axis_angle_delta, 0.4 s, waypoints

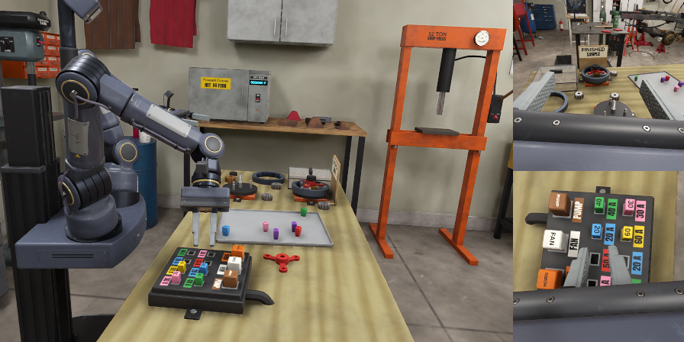R 395 -470 94, -1 -58 -81, -100 1 0, 25. L 360 272 265, 94 -34 -7, -35 -94 -6, 110. Base. Camera 411 -1292 472, 11 96 -25, 99 -10 5

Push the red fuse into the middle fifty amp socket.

right position: 11.6 9.6 -0.5; rotation: 0.07 0.01 1.00 25.2
left position: 0.0 0.0 0.0
